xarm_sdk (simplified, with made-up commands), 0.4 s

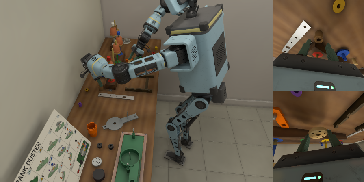R 490 44 900, 31 48 -82, -84 54 0, 60. L 549 377 889, -15 -21 -97, 81 -59 1, 52. Base. Camera -331 1301 1877, 40 -64 -65, -86 -51 -2
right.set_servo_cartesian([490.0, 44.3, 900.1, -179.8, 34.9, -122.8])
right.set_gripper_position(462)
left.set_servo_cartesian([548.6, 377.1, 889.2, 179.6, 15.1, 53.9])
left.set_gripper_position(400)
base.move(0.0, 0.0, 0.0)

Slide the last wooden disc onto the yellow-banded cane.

right.set_servo_cartesian([501.7, 71.1, 992.4, -179.9, 34.7, -116.4])
right.set_gripper_position(417)
left.set_servo_cartesian([548.5, 377.1, 888.8, 179.6, 15.1, 53.9])
base.move(0.1, 0.2, 0.0)
